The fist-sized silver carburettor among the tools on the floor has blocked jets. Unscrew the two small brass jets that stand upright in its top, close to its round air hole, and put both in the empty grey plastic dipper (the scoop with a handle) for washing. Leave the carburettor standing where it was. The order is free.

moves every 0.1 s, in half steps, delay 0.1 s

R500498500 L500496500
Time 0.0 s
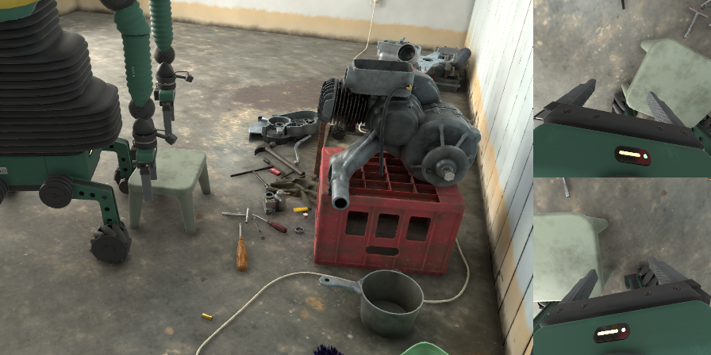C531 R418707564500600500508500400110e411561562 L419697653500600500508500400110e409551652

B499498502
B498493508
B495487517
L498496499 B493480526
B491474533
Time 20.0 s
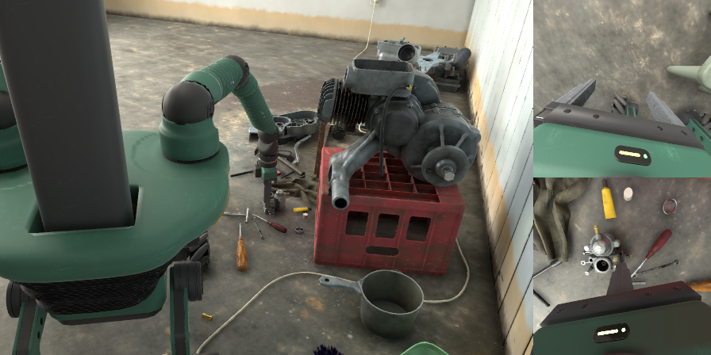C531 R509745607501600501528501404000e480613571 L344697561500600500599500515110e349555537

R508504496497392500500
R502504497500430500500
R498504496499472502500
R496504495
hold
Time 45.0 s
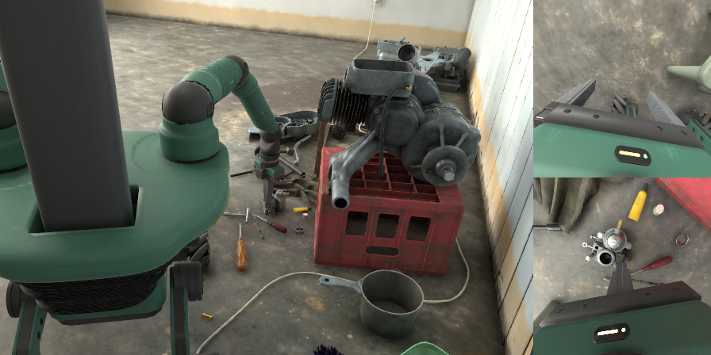C531 R510745607500600500571501430000e480614571 L344697561500600500599500515110e349555537

R494472498498564499500
R490472500500610497500
R489486504501620498500
R490496507500622500500
R490500507500622500500e462522504
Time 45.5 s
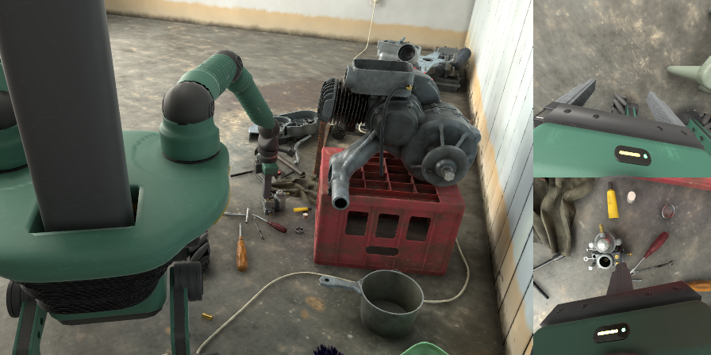C531 R508741607500600500513500401000e476610572 L344697561500600500599500515110e350555537

R493514510500622500500e467540500
R496526509500606500500
R499520502500522500500
R503506492503432500500
R506504489503386500500
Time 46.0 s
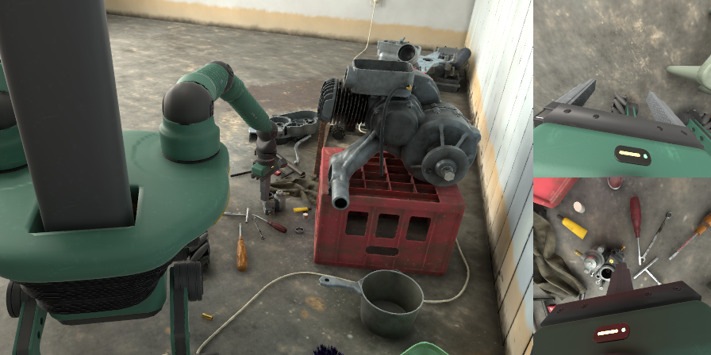C531 R507745609500600499451499413000e470618573 L344697561500600500599500515110e349555537

R508504489500376500500
R512504491498376499500
R512504494500376500500
R512504497499376502500
R513504500498384499500e528504493
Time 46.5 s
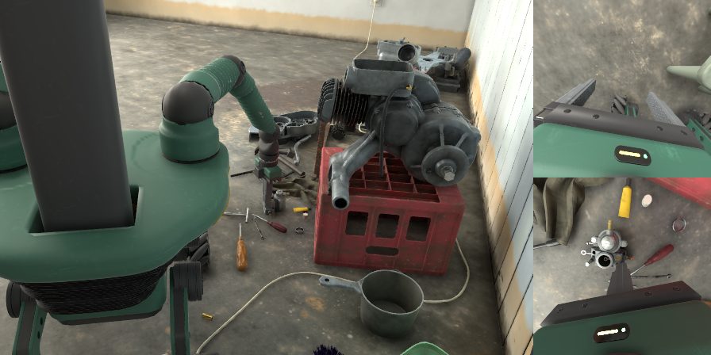C531 R509745607500600501555501417000e478614572 L344697561500600500599500515110e349555537

R508504499500424500500e512508497
R504504498500468500500
R501504498
hold
R501500498498508499500
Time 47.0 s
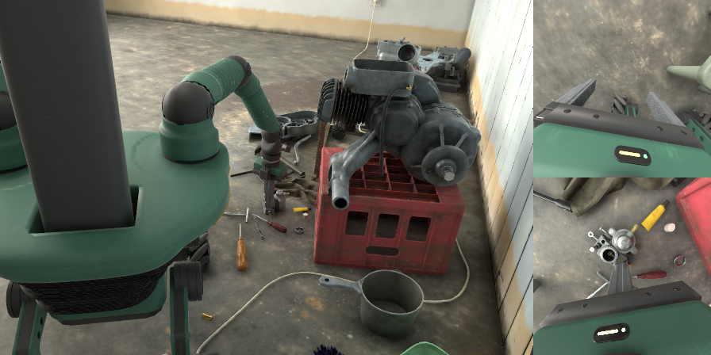C531 R510745607499600500586501449000e481614571 L344697561500600500599500515110e349555537

R497486498498548499500
R491472498501592498500
R489472502501616498500
R488486503500622500500
R488496506500622500500
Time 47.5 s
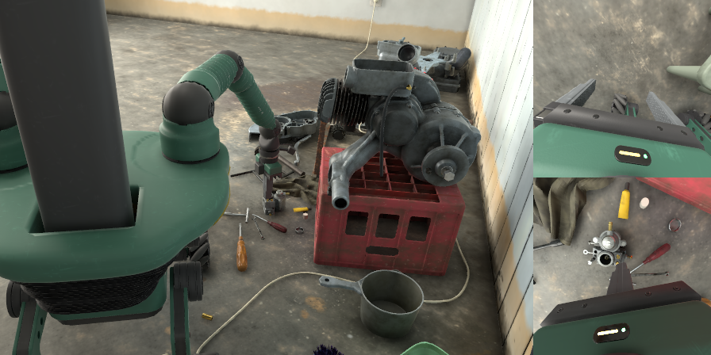C531 R509741607500600500534500406000e476610572 L344697561500600500599500515110e350555537

R491500508500622500500
R493514510500622500500
R494528508500606500500
R497522500500522500500
R503506492501432498500
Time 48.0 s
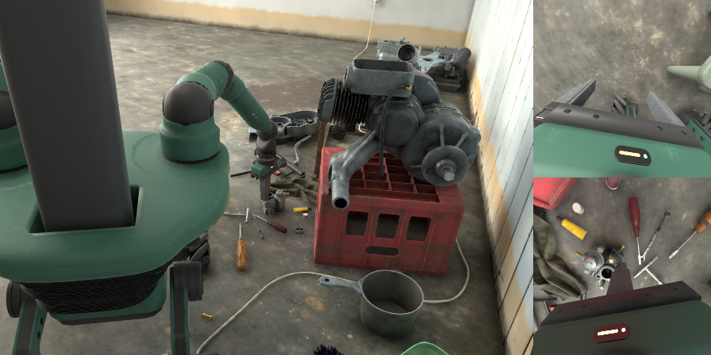C531 R507745609500600499440499420000e470618573 L344697561500600500599500515110e350555537

R507504490503386500500
R510504490500376500500e525490496
R510504493499376502500
R512504494499376502500
R512504497500376500500
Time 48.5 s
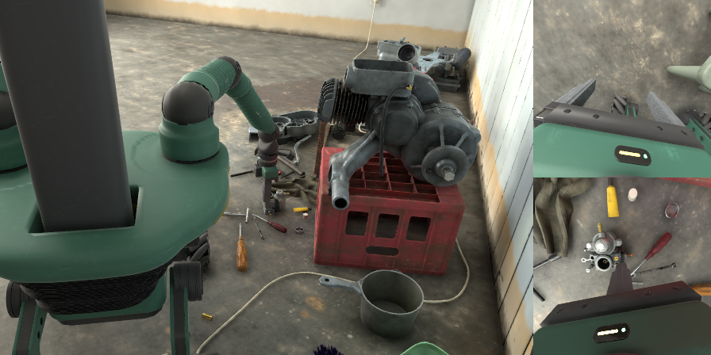C531 R509745607500600500535500406000e475615572 L344697561500600500599500515110e349555537

R511500498500392500500
R503486500500474500500
R494472498500564500500
R489472502501610498500
R488486503500620500500
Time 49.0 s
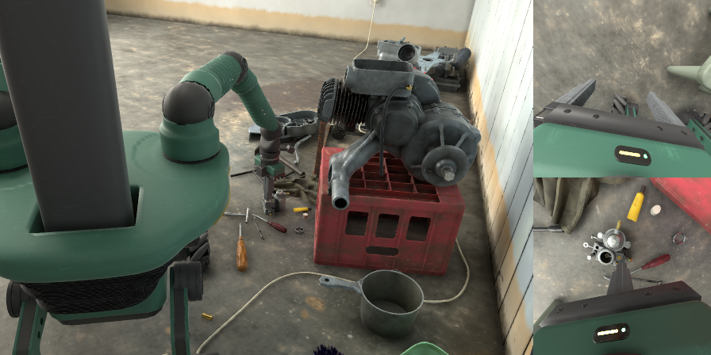C531 R509741607500600500554500416000e479611572 L344697561500600500599500515110e350555537

R488496506500622500500
R491500508500622500500
R493514510500622500500e467540500
R496526509500606500500
R499520502500522500500
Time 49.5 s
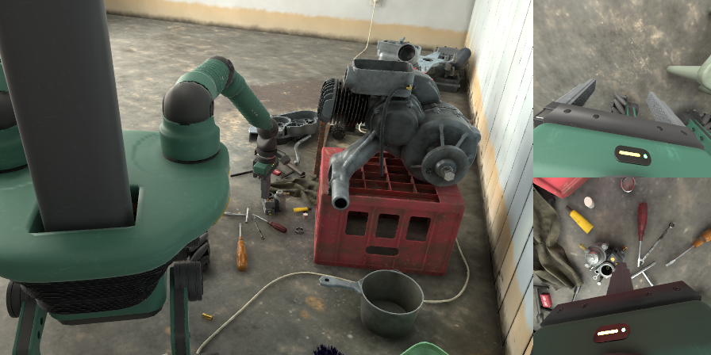C531 R507743609500600500449500414000e470615573 L344697561500600500599500515110e350555537

R502506494501432498500
R506504489500386500500
R507504490500376500500
R510504493500376500500
R512504494499376502500e532498494
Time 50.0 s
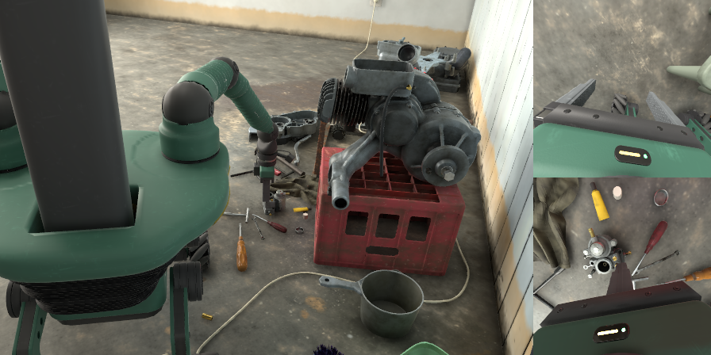C531 R508745607501600500514500401000e473615572 L344697561500600500599500515110e349555537

R512504497499374502500e533500492
R511500498500390500500e529498494
R503486500500474500500
R493472500500564500500
R489472502500610500500
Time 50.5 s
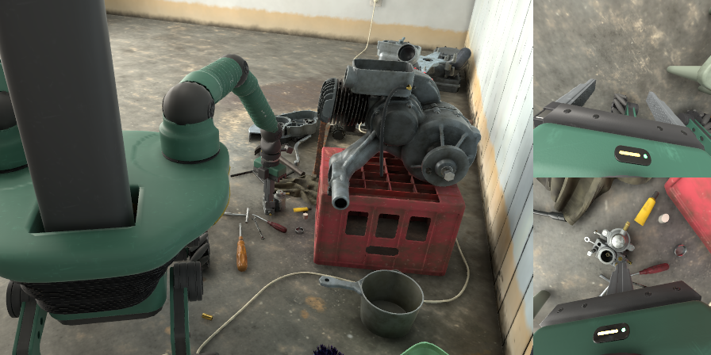C531 R510743607500600500571500429000e480613571 L344697561500600500599500515110e349555537

R488486503500622500500
R488496506500622500500
R490500507500622500500
R493514510500622500500
R496526509500606500500
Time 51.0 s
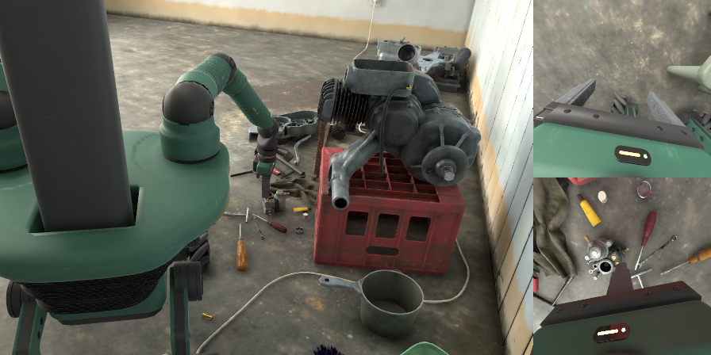C531 R507741608500600500468500405000e471613573 L344697561500600500599500515110e350555537

R499522502500522500500
R503506492501432498500e508500499
R506504489501388498500e517494500
R508504489500378500500e527490498
R510504493499374502500e532492494
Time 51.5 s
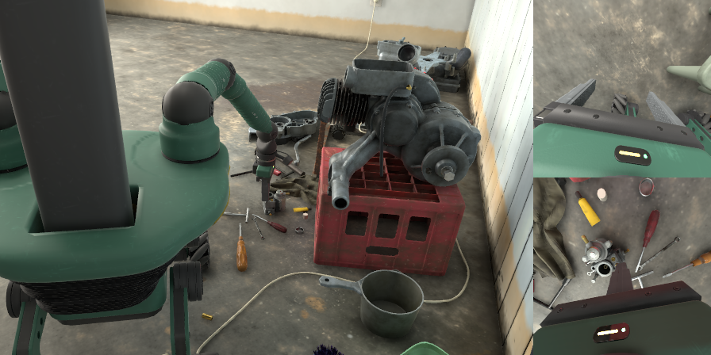C531 R507745608501600500491500400000e471617573 L344697561500600500599500515110e349555537

R512504494499374502500e535496494
R512504497500376500500
R511504498500384500500
R508504499500424500500
hold
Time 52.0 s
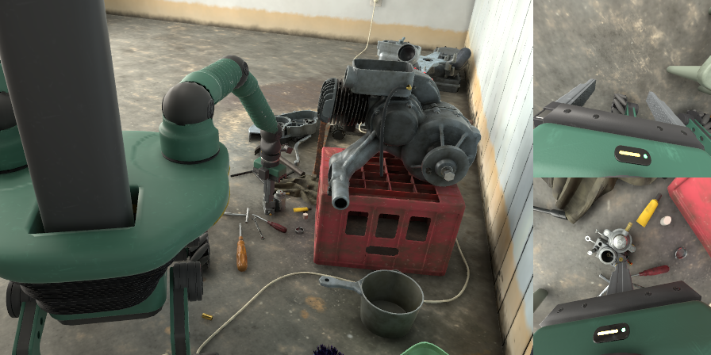C531 R510744607500600500583500443000e480614571 L344697561500600500599500515110e349555537

hold
R500504497498498499500
hold
hold
R494486498500548500500
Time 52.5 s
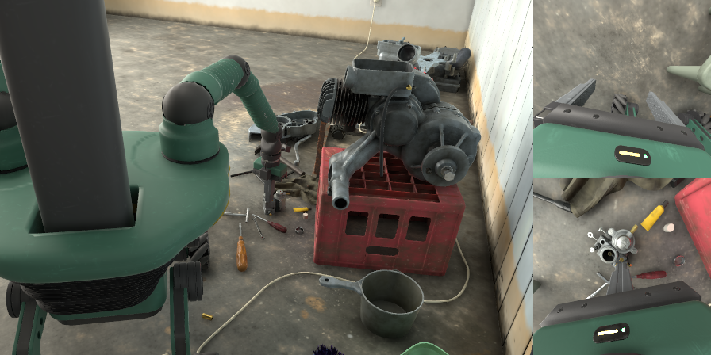C531 R511744607500600500586500448000e481614571 L344697561500600500599500515110e350555537

R490472497500598500500
R489472502500620500500
R489486502500622500500
R488496506500620500500
R490500507500620500500
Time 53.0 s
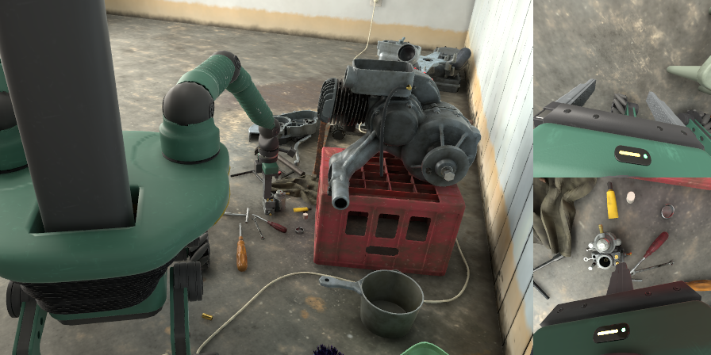C531 R508741607500600500512500401000e474611573 L344697561500600500599500515110e350555537

R493514510500622500500
R496526509500606500500e478550496
R499522502500522500500
R502506494501432498500
R506502489501388498500
